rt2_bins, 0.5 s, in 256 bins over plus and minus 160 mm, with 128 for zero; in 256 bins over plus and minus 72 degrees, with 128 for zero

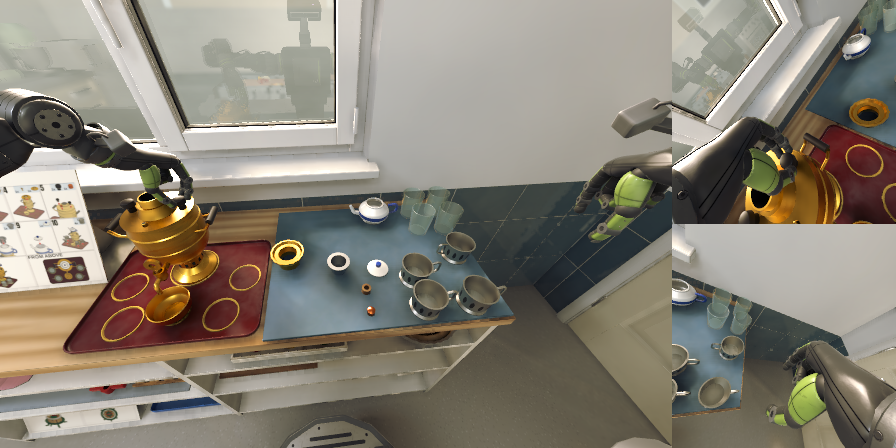R 341 -441 303, -1 -1 -100, 88 -48 0, 38, tips 15 10 124, 15 84 125, 6 43 74, -10 40 66, -22 39 60. L 552 300 244, -1 1 -100, -91 42 1, 17, tips 16 -31 124, 24 -63 125, 6 -63 125, -9 -40 61, -21 -40 55. Base. Head -6 42. Camera 104 -9 544, 74 -7 -67, -10 -100 0

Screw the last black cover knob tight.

0 128 128 128 128 128 128 154 128 128 128 128 128 128 128 128 128 128 128 128 128 128 128 128 128 128 128 128 85 247 127 134 131 128 125 129 128 125 130 128 127 126 128 127 126 128 128 128 128 128
